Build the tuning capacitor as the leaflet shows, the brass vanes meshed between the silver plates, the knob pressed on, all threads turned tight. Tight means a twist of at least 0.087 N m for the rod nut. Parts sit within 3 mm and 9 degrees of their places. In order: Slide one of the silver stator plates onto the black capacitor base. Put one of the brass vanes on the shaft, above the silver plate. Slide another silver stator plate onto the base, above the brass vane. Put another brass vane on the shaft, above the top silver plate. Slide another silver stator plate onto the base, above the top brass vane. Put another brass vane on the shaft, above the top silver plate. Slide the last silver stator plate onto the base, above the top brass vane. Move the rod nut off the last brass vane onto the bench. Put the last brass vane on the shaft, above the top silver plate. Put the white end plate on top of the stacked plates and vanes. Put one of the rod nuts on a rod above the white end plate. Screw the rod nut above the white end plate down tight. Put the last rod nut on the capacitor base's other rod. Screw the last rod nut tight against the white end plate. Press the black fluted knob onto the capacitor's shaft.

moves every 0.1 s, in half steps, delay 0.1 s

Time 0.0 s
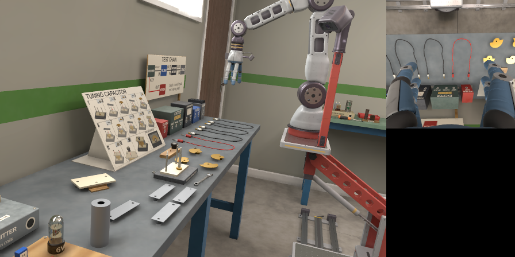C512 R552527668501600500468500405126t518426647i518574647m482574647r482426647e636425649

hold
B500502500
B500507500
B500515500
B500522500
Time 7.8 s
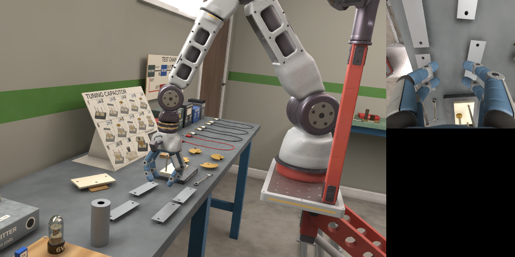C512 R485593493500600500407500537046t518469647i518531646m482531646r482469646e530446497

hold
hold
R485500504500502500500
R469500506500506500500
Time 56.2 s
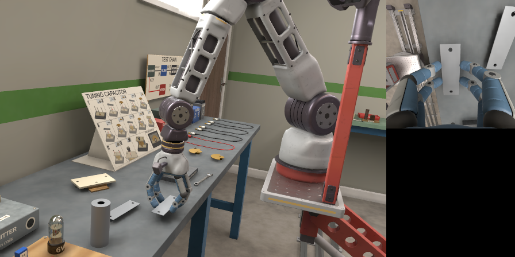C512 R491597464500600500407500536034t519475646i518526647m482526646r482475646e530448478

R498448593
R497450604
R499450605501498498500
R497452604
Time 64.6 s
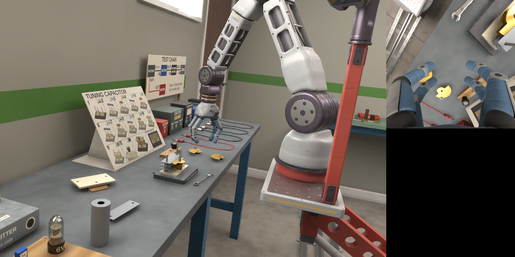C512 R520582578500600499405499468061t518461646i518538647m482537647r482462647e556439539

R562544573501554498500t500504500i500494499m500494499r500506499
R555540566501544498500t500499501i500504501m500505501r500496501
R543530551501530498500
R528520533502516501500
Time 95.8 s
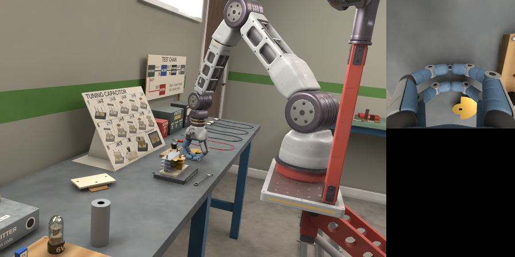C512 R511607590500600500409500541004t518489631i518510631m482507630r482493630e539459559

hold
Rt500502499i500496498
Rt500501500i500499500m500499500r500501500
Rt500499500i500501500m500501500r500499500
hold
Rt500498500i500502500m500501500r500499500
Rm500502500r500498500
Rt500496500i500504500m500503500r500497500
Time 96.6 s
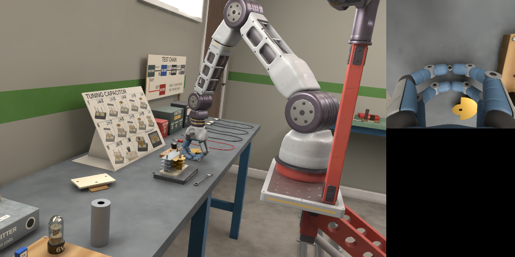C512 R511608590500600500409500541006t518488631i518511631m482508630r482492630e539460559

Rt500494500i500507500m500508500r500492500
Rm500509500r500491500
hold
hold
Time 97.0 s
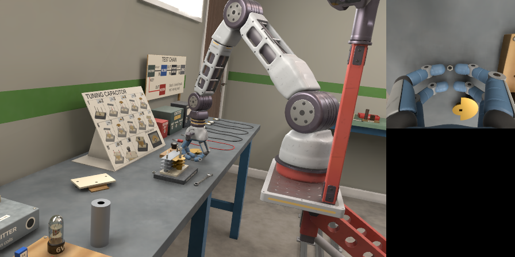C512 R511608590500600500409500541018t518483631i518516631m482514630r482486630e539460559

hold
R500498500
R500488500
R500478500i500501499m500501500r500499500
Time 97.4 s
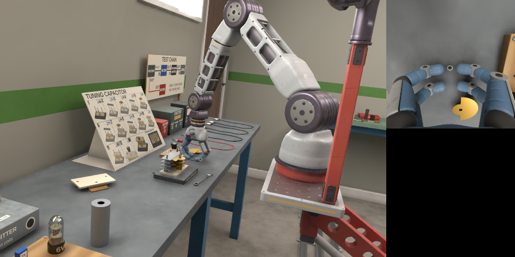C512 R511608590500600500409500541021t518481631i518518631m482518630r482482630e539460559

R500466500t500496500i500504499m500505500r500495500
R500460500t500492500i500508499m500508500r500492500
R501464498t500491500i500509500m500509500r500491500
R500474500
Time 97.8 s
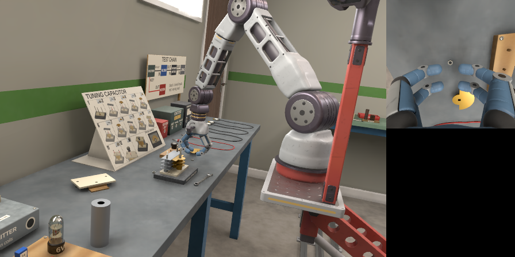C512 R511600590500600500409500541031t518476631i518523630m482523630r482477630e542455556

R500484500
R499488502
hold
R500496500
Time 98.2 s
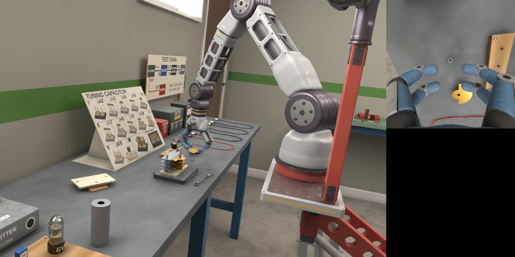C512 R511597590500600500409500541040t518472631i518528630m482528630r482472630e544453554

hold
R500498500
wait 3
Rt500499502i500502502m500502502r500498502
Rt500489510i500512510m500512510r500488510
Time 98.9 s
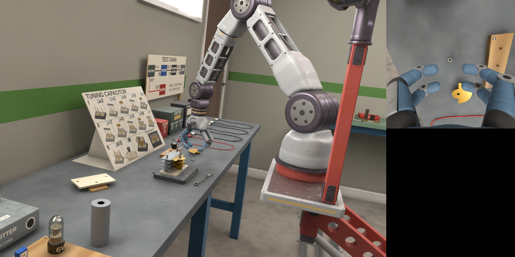C512 R511597590500600500409500541040t518472631i518528630m482528630r482472631e544452554

Rt500473516i500528516m500528516r500472516
Rt500463513i500535514m500535514r500465514
Rt500467506i500530507m500530507r500470507
Rt500479500i500521501m500521501r500479501
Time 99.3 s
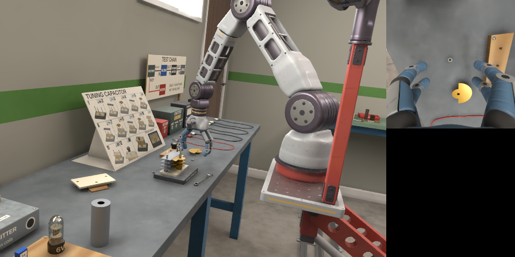C512 R511597590500600500409500541102t519440647i518559647m482559647r482441647e544452554

hold
hold
hold
R503494507t500507500i500496500m500496500r500504500
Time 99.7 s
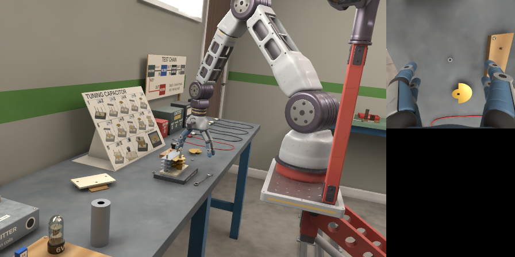C512 R511597590500600500409500541126t519426646i518574647m482574647r482426647e544452554

R504486515t500511500i500492500m500492500r500507500
R504482522t500512500i500490500m500490500r500510500
R505482525t500510500i500490500m500490500r500510500
R505482525t500507500i500490500m500489500r500511500
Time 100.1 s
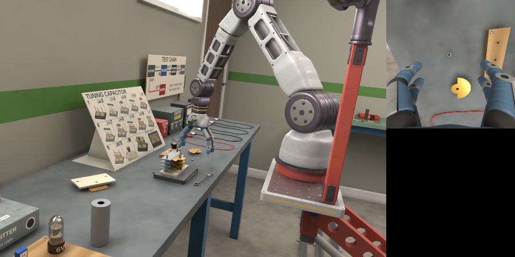C512 R512594593500600500409500541111t519438647i518565647m482565647r482435647e546452554

R504484527t500505500i500489500m500489500r500511500
R505488528t500504500i500489500m500489500r500510500
R504492529t500505500i500489500m500489500r500510500
R503494528t500506500i500489500m500489500r500511500
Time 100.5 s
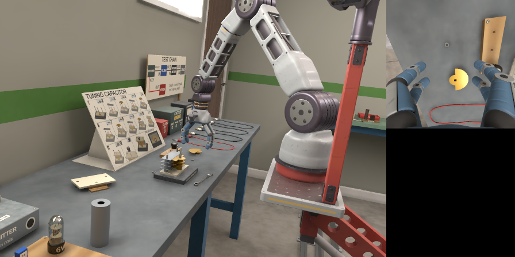C512 R513591599500600500409500541091t519445647i518552647m482552647r482447647e548451555

R501498527t500507500i500489500m500489500r500511500
R501500527t500508500i500489500m500489500r500511500
R499504526t500508500i500496500m500495500r500504500
R499504526t500508500i500495500m500495500r500505500
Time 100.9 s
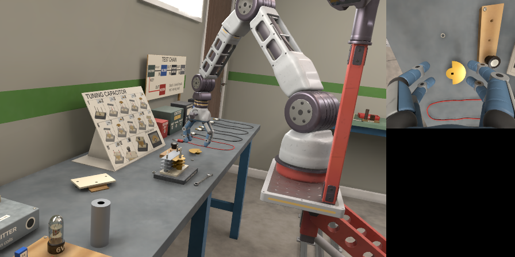C512 R513590605500600500409500541070t519454647i518540647m482539647r482460647e549453558

R499508526t500508500r500504500
R498508525t500503500i500493499m500493499r500507499
R497510522t500515497i500475494m500476494r500525494
R498508518t500502500i500500499m500501500r500500499
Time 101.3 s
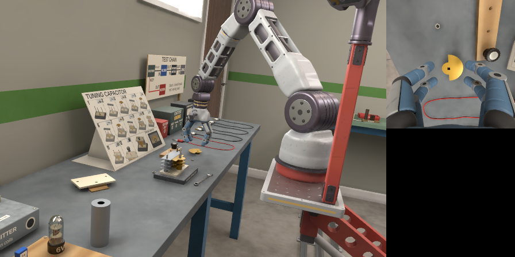C512 R512592610500600500409500541057t519461647i518534647m482534647r482465647e548455561

R499506512t500501500i500505501m500506501r500495501
R500502507
R499502504i500506501r500494501
hold
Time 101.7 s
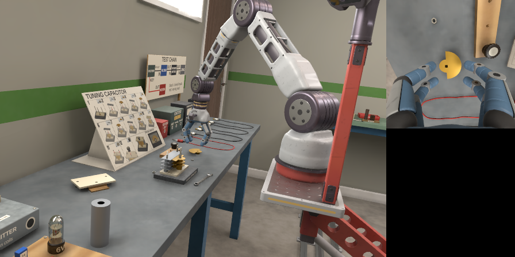C512 R512593612500600500409500541054t519465646i518534647m482535647r482465647e548457563

R499502502
hold
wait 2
R500514500
R501528503
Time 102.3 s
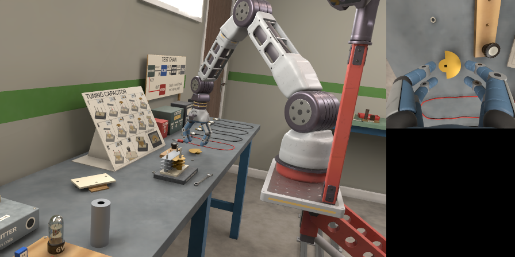C512 R512593613500600500409500541055t519464646i518536647m482536647r482464647e548457563

R501538503
R501538503500498500500
R500534500
R500526500
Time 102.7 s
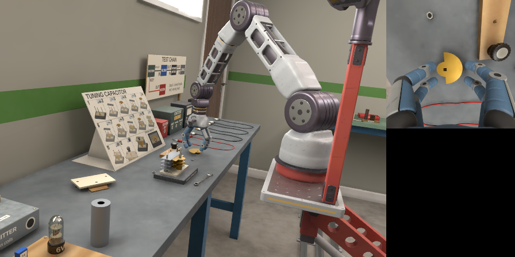C512 R512600613500600500409500541055t519464646i518536647m482536647r482464647e546462567

R500514500
hold
hold
Rt500503500i500496500m500496500r500504500
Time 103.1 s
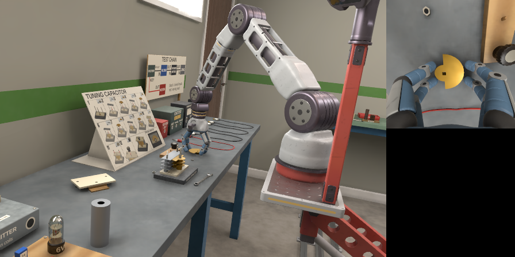C512 R512604613500600500409500540055t519464646i518536647m482536647r482464647e545464568

Rt500507500i500493500m500493500r500507500
Rt500510500i500490500m500490500r500510500
Rt500511500i500489500m500489500r500511500
Rt500500499i500498499m500497499r500502499
Rt500499499m500498499
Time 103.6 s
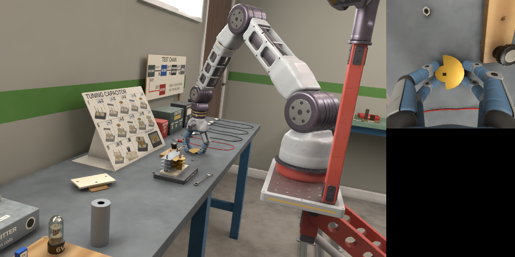C512 R512604613500600500409500540043t519471647i518530647m482530647r482471647e545464568

hold
Rm500499499
hold
hold
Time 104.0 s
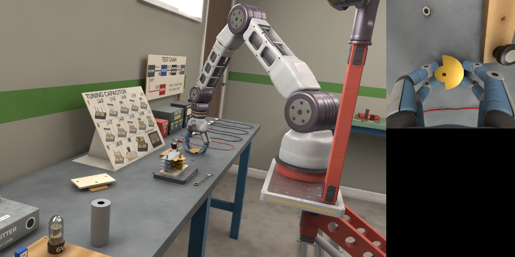C512 R512604613500600500409500540044t519470646i518530646m482530647r482469646e545464568

R500484500
R499466497
R496446481
R490438462
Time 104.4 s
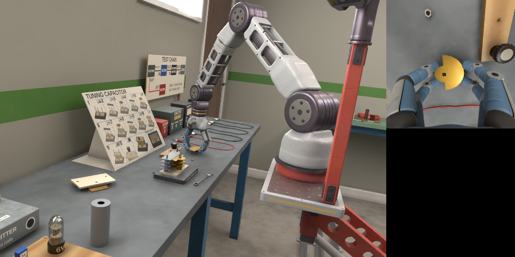C512 R512600613500600500409500540044t519470646i518530646m482530646r482470646e546462567

R481438434502500501500
R476446414502498501500
R475448401
R475448401500498500500
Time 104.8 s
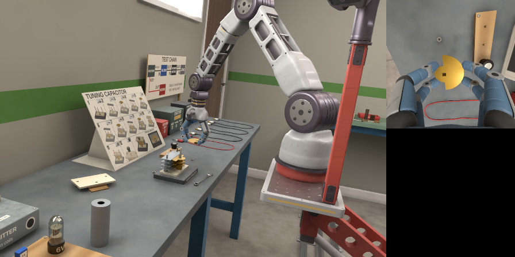C512 R509588600499600501408499540044t519470646i518530646m482530646r482470646e547451555

R475450401499496502500
R473452400499496502500
R473460397500496500500
R472472394
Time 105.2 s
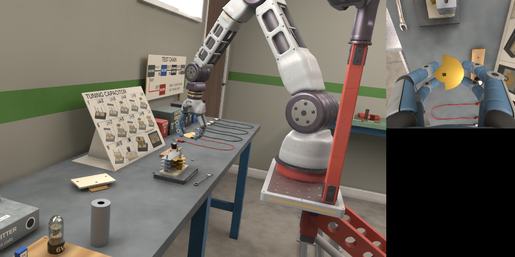C512 R503577580499600502407498538044t519470646i518530646m482530646r482470646e550441539

R471488393499498502500
R471500393499498502500
R473506397500496500500
R477506409
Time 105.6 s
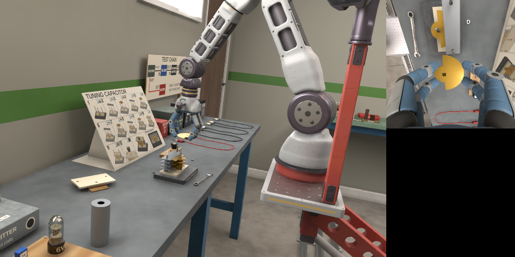C512 R498574557498600502407498536044t519470646i518530646m482530646r482470646e550437526

R483504433
R489502456
R492502473499500502500
R496500485
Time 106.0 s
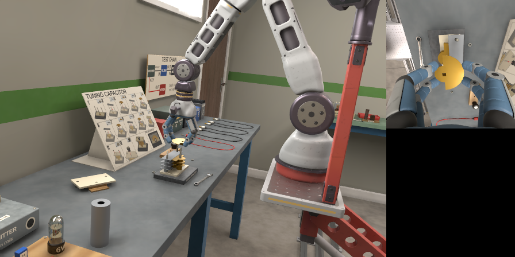C512 R494575542499600503406498535044t519470646i518530646m482530646r482470646e548436519

R497500491
hold
R499500497
hold
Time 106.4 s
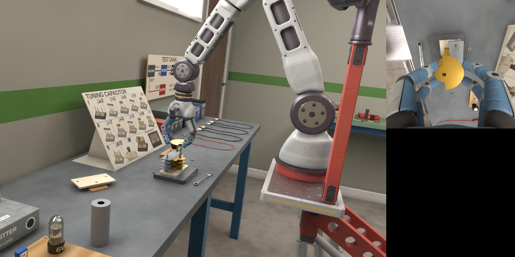C512 R493575539498600503406497535044t519470646i518530646m482530646r482470646e548436518

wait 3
R498506499
R498514499499500497500
R500518500
R500520500
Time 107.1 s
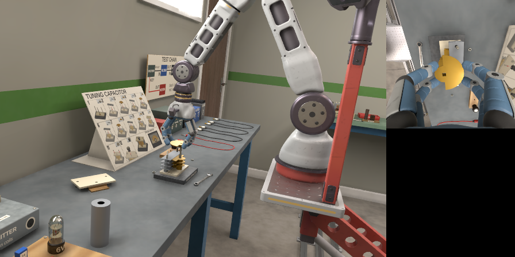C512 R493577539499600502406498535044t519470646i518530646m482530646r482470646e547437518

R500528500
R500534500
R500532500
R500524500
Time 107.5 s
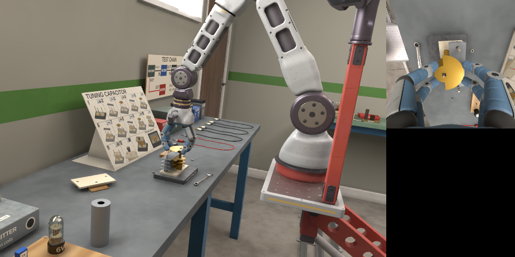C512 R493582539499600502406499535044t519470646i518530646m482530646r482470646e542440520

R500512500i500499500m500499500r500501500
R500504500t500499500i500501500m500501500r500499500
hold
Rt500498500i500502500m500502500r500499500
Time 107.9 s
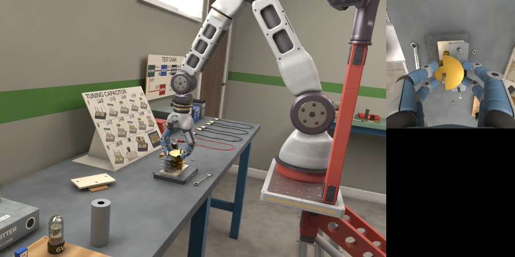C512 R493586539499600502406499535045t519469646i518530646m482530646r482469646e540441521

Ri500502500r500499500
Rt500497500i500504500m500504500r500496500
Rt500497500i500504500m500504500r500495500
Rt500497500
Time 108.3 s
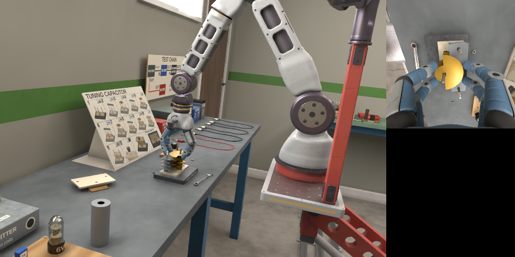C512 R493586539499600502406499535049t519467646i518532646m482532646r482468646e540441521

Rr500498500
Ri500502500m500502500
Rt500499500
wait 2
R500482500
